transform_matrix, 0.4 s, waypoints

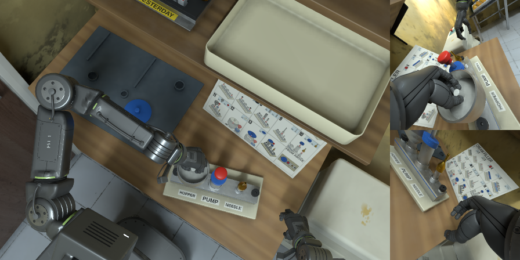R 453 -338 127, 0 0 -100, 77 64 0, 33, tips 13 17 104, 20 62 105, 5 62 105, -8 34 55, -18 32 50. L 411 -9 183, -2 -1 -100, -61 79 1, 12, tips 13 -26 105, 20 -50 106, 4 -51 105, -8 -36 47, -18 -35 42. Base. Camera 182 -125 1251, 29 17 -94, 60 -79 5
right matrix: -0.641 0.768 -0.001 0.453 0.768 0.641 0.004 -0.338 0.004 0.002 -1.000 0.127; gripper: 0.033; thumb: 0.013 0.017 0.104; index: 0.020 0.062 0.105; middle: 0.005 0.062 0.105; ring: -0.008 0.034 0.055; little: -0.018 0.032 0.050
left matrix: -0.789 -0.614 -0.020 0.411 -0.614 0.789 -0.007 -0.009 0.020 0.007 -1.000 0.183; gripper: 0.012; thumb: 0.013 -0.026 0.105; index: 0.020 -0.050 0.106; middle: 0.004 -0.051 0.105; ring: -0.008 -0.036 0.047; little: -0.018 -0.035 0.042
base: 0.000 0.000 0.000

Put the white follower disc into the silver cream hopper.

right thumb: 0.014 0.016 0.104; middle: 0.006 0.062 0.105; little: -0.017 0.032 0.050
left matrix: -0.797 -0.604 -0.021 0.411 -0.604 0.797 -0.005 -0.006 0.020 0.008 -1.000 0.204; gripper: 0.024; thumb: 0.012 -0.022 0.104; index: 0.020 -0.057 0.105; middle: 0.004 -0.056 0.105; ring: -0.008 -0.035 0.050; little: -0.018 -0.034 0.045
